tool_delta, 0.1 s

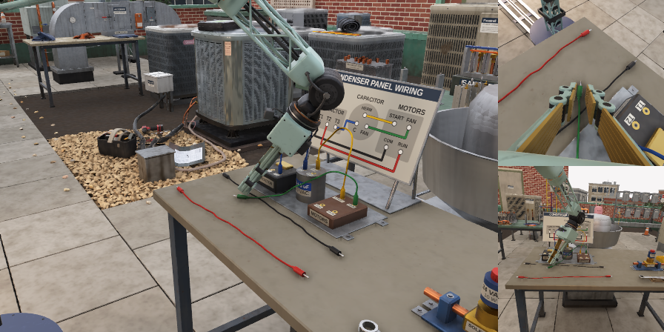R -5 488 1111, -56 81 17, 29 0 96, 21. Base. Camera 535, 0 36 93, 100 1 0

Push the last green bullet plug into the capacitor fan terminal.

R491499513501501499500 B500500500
